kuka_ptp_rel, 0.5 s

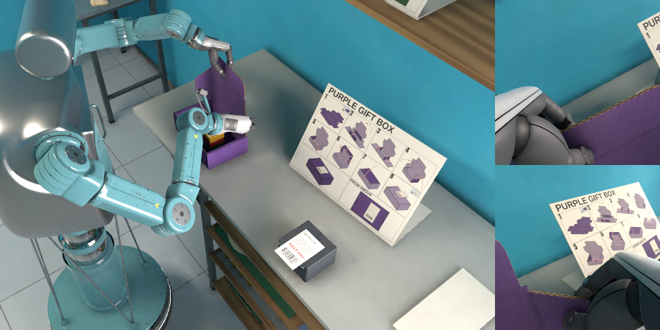R joints 49 13 -59 103 -3 -76 117, 571 26 970, 43 63 -64, 82 -57 0, 0, tips 14 42 123, 20 52 124, 6 55 125. L joints 63 42 -45 113 42 -88 75, 555 183 1042, 11 -33 -94, -95 -30 -1, 0, tips 15 -40 123, 20 -51 125, 3 -52 124. Torso joints 313. Base. Camera 222 -1121 2091, 20 64 -74, 95 -30 -1

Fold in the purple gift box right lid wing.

R: PTP_REL {A1 -1.16, A2 -12.01, A3 -2.99, A4 -6.11, A5 -15.47, A6 -17.77, A7 11.48}
R: SET_thumb({thumb_x 0.4, thumb_y -0.5, thumb_z 1.1})
R: SET_middle({middle_x -0.1, middle_y -1.4, middle_z -0.8})
